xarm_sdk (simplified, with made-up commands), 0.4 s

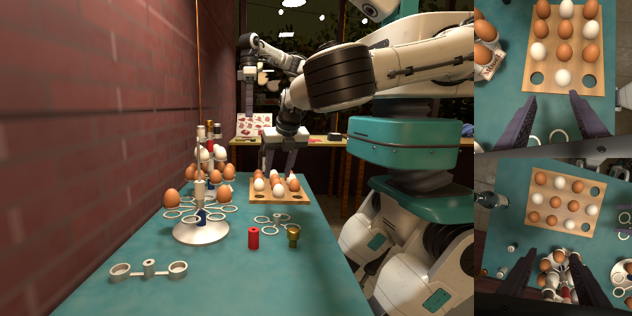R 441 -280 308, 0 -1 -100, 0 100 -1, 56. L 355 -86 122, 7 -45 -89, -99 -15 0, 56. Base. Camera 483 698 339, 1 -98 -21, -100 0 -1
right.set_servo_cartesian([440.8, -280.0, 308.1, -179.7, -0.1, 180.0])
right.set_gripper_position(375)
left.set_servo_cartesian([355.4, -86.1, 121.6, 179.8, -27.2, -81.3])
left.set_gripper_position(374)
base.move(0.0, 0.0, 0.0)

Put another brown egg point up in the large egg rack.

right.set_servo_cartesian([440.8, -280.1, 308.1, -179.7, -0.1, 180.0])
left.set_servo_cartesian([300.0, -165.4, 103.3, 180.0, -26.4, -84.5])
base.move(-0.1, 0.0, 0.0)
